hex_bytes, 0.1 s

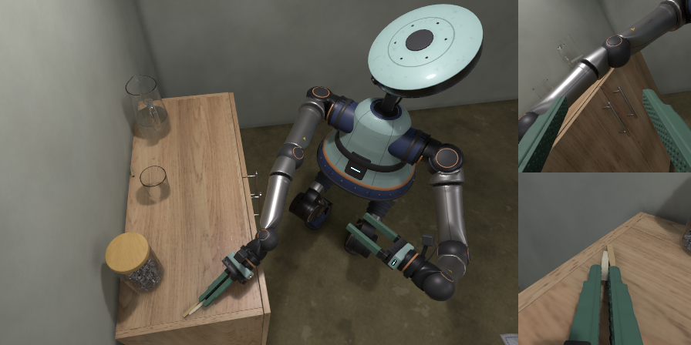R -133 905 244, -72 30 -63, -66 0 75, 7. L 280 787 414, -65 7 76, 71 40 58, 80. Camera 917, 1 80 59, 100 -1 0

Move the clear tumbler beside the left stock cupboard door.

8008387FF7C97FB809FFB8008007FF800800800000
